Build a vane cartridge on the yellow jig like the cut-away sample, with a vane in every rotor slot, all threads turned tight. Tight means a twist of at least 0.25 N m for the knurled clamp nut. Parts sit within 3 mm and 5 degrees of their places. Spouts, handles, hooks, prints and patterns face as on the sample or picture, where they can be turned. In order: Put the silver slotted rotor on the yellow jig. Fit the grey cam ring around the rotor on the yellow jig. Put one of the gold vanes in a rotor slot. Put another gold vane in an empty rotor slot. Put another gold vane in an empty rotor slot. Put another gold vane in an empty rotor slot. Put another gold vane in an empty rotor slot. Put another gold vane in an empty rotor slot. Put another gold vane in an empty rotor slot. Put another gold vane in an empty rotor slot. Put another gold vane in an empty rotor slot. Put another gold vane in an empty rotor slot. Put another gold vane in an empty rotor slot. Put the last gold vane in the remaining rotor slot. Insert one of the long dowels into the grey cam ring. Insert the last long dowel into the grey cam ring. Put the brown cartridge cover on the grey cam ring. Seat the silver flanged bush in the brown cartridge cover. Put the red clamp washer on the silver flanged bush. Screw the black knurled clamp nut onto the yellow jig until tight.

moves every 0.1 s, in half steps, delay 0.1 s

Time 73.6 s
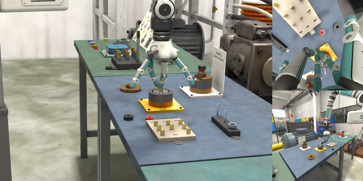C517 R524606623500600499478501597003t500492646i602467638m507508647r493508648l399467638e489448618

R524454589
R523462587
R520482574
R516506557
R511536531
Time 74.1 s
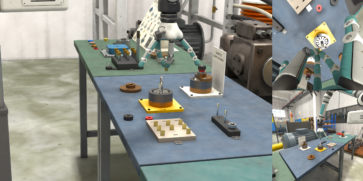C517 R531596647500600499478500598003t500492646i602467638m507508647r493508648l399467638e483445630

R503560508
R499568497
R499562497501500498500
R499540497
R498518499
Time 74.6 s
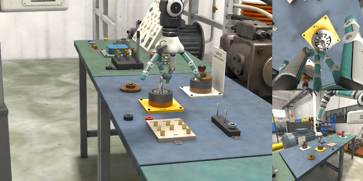C517 R532611651500600500478500598003t500492646i602467638m507508647r493508648l399467638e490457635

hold
R497500497
hold
hold
hold
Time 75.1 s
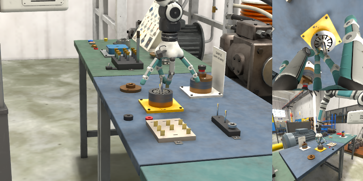C517 R532613651500600500478500598003t500492646i602467638m507508647r493508648l399467638e491459635

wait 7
R499506497
R499514497
R499514497
R499510497
R497510497
R497512497
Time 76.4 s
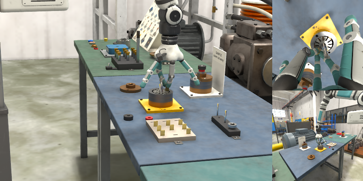C517 R532616651500600500478500598003t500492646i602467638m507508647r493508648l399467638e492461636

R498510499
R498508499
hold
R499500497
hold
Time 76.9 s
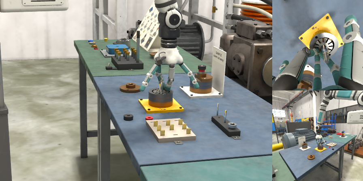C517 R532619651500600500478500598003t500492646i602467638m507508647r493508648l399467638e493463636

hold
Rt500502499r502497498
R499496497t500501500m499499500r501499500
Rt500499500m500501500r500501500
Rr500501500
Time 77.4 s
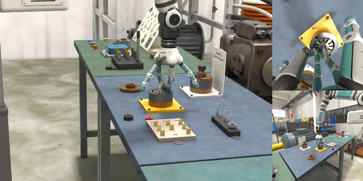C517 R532619651500600500478500598004t500492647i602467638m507508647r493508648l399467638e493463636

R498494499t500499499m501501499r500501499
R498486499t500499500r499501500
R498464499t500497500m502503500r498502500
R499444497t500494500i503499497m503505500r496505499l496499498
R499428497t500494500i507498495m502504500r498504499l493498495
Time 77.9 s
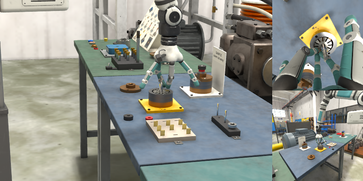C517 R532615651500600500478500598008t500490646i602467638m508510647r492510648l399467638e491460635

R499424493i508497493m501502500r499503499l492498494
R501438472i507498494l494498495
R506460446l495499496
R511486420
R512504403
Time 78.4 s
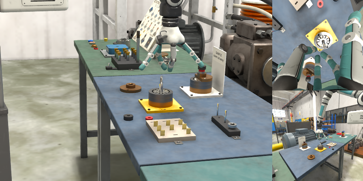C517 R532599645500600500478500598017t500484646i608465633m510513647r490513647l389464631e485447630

R512516396l500500499
R512524398
R512532403
R511538404l499499499
R510546406l500499500
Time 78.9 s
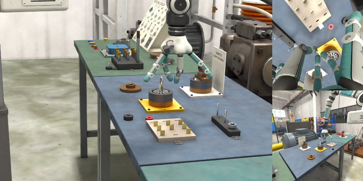C517 R536604618500600500478500598017t500484646i608465633m510513647r490513647l388464629e491450614

R510552413498498499500
R508562423l499500500
R506570435l499500500
R503568458
R500558480
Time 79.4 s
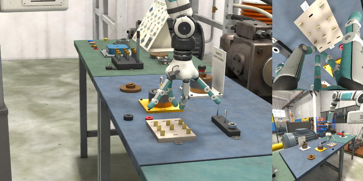C517 R539620596499600500477500597017t500484646i608465633m510513647r490513647l386463628e498464600

R498538495
R498518499
R500504500501500498500
hold
hold
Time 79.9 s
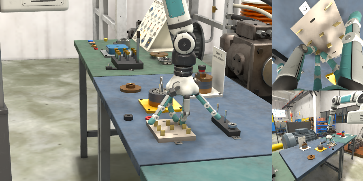C517 R540630593500600500477500597017t500484646i608465633m510513647r490513647l388463630e501473598

hold
hold
R497498501
R497498503
hold
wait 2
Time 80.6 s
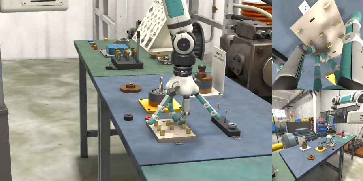C517 R539630594500600500478500597017t500484646i608465633m510513647r490513647l388463630e501473598

Rt500503500i504498496m498497500r502497500
Rt500504500m497496500r503496500
Rt500504500m497496500r503496500
Rt500505500m496495499r504495499
Rt500504500m496495499r504495499
Rt500505500m496495500r504495500
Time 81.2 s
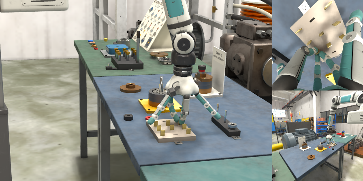C517 R539630594500600500478500597006t500489646i610464632m507508647r493509647l388463630e501473598

Rm495495502r505495502
Rt500502498m496497499r504497499
Rt500503497i501500500m496497495r504497495l502501502
Ri499501501m497497494l503501503
R498496499i498501502l504501504
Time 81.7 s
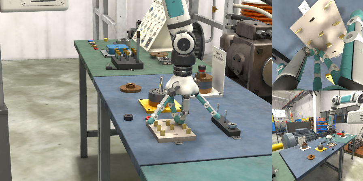C517 R539630594500600500478500597002t500491646i610464632m506507649r493507649l389464631e501473598

R498494499t500502499i496502503r503497497l503501503
R498488499
R498476499l502501501
R498468499i496501503
R497468501
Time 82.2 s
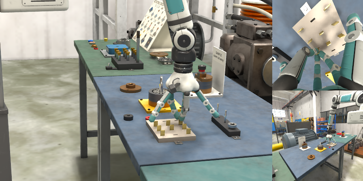C517 R539626593500600500478500597003t500491646i605466635m507507647r493507647l395466636e500470598

R498474499
R498484499
R498492499l496499497
hold
hold
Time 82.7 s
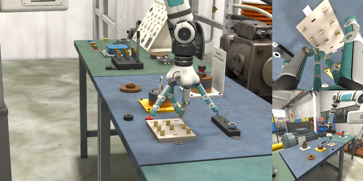C517 R539622593500600500478500597003t500491646i602467638m507507647r493507647l397467638e498466598

R498496506
R497494512500504500500
R494486528500508500500
R491476546500514500500
R488466567500520500500
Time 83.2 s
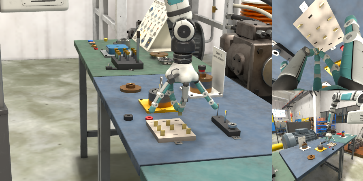C517 R539620598500600500482500598003t500491646i602467638m506507647r493507647l395466636e498464600

R486462583500522500500
R486460592500524500500
R485460594500526500500
R485462594502528501500
R485466594502528501500
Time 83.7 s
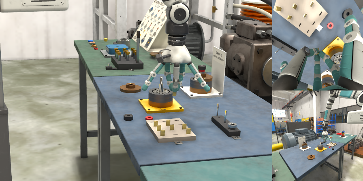C517 R535610622500600499505501600003t500491646i602467638m506507647r493507647l395466636e494455615

R486472592502526501500
R485480589500526500500
R489496576500522500500
R490514559502518501500
R493532532
